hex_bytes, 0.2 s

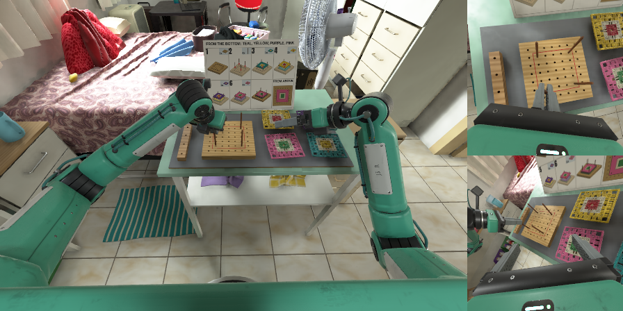R 175 379 458, -67 58 46, 73 41 55, 110. L -68 449 506, 14 89 44, 95 0 -31, 5. Base. Camera 558, 0 76 65, 100 0 0

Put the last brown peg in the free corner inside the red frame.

8008008008008008000007D680284C800800800FFF800800800
